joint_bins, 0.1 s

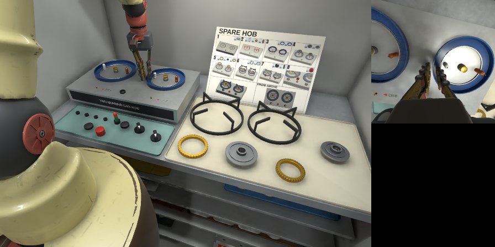R joints -7 31 29 73 -1 47 0, 691 71 910, -1 -2 -100, 14 -99 2, 15. Torso joints 250. Base. Camera -120 -295 1381, 73 17 -66, 22 -98 -1

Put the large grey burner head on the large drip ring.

128 127 127 128 128 130 128 29 128 128 128 128
